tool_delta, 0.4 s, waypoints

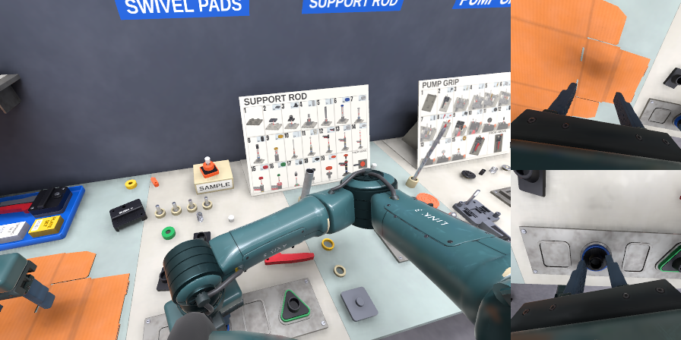R -78 495 140, 1 100 0, 87 -1 49, 35. L -397 427 149, -4 100 3, 98 3 21, 68. Base. Camera 536, 0 65 76, 100 0 0

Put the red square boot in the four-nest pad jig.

R497559468500499502500 L510446504506508466500 B500500500
